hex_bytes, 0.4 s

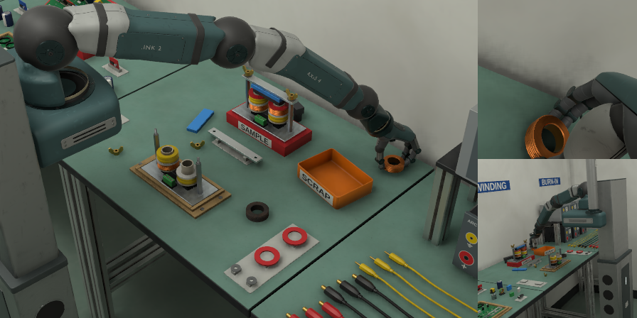R 364 1117 1382, 0 100 0, 95 0 30, 44, tips 15 17 124, 24 76 125, 6 76 125. Base. Camera 1136, 0 62 78, 100 1 0

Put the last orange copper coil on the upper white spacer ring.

8007FF7EE800800800B12800800800800800800800800800800800800
